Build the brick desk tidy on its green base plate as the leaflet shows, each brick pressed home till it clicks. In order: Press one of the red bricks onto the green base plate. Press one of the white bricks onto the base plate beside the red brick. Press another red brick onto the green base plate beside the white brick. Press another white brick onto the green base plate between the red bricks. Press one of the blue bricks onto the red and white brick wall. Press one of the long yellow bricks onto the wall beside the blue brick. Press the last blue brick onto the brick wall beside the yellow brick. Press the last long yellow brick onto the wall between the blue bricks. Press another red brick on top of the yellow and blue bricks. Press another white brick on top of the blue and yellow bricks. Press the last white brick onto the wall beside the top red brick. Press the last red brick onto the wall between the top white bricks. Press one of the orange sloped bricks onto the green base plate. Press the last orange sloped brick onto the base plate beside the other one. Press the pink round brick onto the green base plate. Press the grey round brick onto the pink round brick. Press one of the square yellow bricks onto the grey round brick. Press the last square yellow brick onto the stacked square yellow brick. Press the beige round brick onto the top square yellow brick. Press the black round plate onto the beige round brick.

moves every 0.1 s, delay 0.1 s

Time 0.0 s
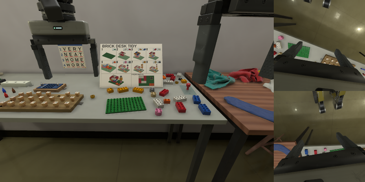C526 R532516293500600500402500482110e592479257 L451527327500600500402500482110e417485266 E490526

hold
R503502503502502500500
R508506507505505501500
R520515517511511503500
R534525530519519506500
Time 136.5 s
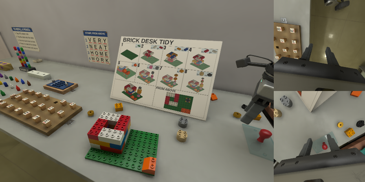C530 R584564326494599513573496568050e619532259 L400555300500600500451500413044e367526241 E500530

R537500554503512502500
R525501561503513502500
R508502564503513503500e469492547
R490503565503512503500
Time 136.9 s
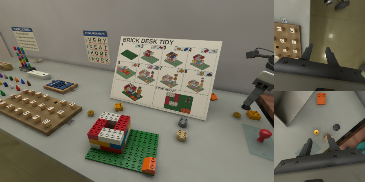C530 R598564345493598517583497555050e613532269 L400555300500600500451500413044e367526241 E500530

R476506562503512502500
R467513555503512502500
R469518540502509502500
R479520523501505501500
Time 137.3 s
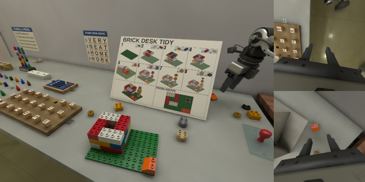C530 R591567370492597521592499539050e595529288 L400555300500600500451500413044e367526241 E500530

R489516511
R496510505501501500500
R498504502
hold
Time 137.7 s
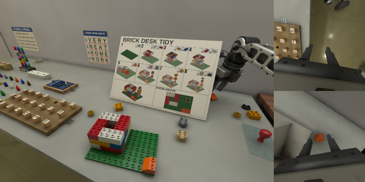C530 R585573376492597522594500535050e588531293 L400555300500600500451500413044e367526241 E500530

hold
hold
R499509500
R498517501500501500500
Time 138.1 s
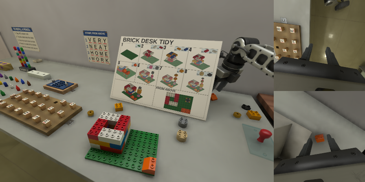C530 R585574377492597523594500535050e588531293 L400555300500600500451500413044e367526241 E500530

R499518501
R499511501
R500506500
hold
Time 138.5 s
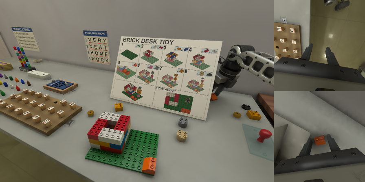C530 R585580377492597523594500534050e588534293 L400555300500600500451500413044e367526241 E500530

hold
hold
R500500500500500500460
R500500500500500500460
R500500500500500500468
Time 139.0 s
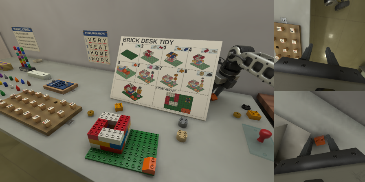C530 R585580377492597523594500534032e589535293 L400555300500600500451500413044e367526241 E500530

hold
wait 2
R500497500
R500491500
R504479495500499500500
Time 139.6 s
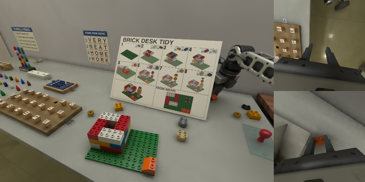C530 R585579377492597523594500534030e589534293 L400555300500600500451500413044e367526241 E500530

R511465486500497500500
R519460471500493500500
R525467454499490500500
R523481442498488499500
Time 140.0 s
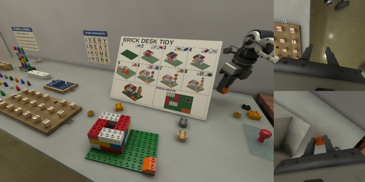C530 R590565368491597522591499541030e595530288 L400555300500600500451500413044e367526241 E500530

R513492437498488499500
R496499437498487500500
R478501438498487500500
R463501443498487500500
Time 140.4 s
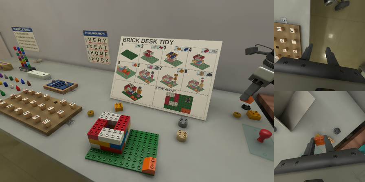C530 R591562339488598519581499558030e617532263 L400555300500600500451500413044e367526241 E500530

R453500450499487501500
R446501457498487501500
R441501463498487501500
R437501468499486501500e495495511
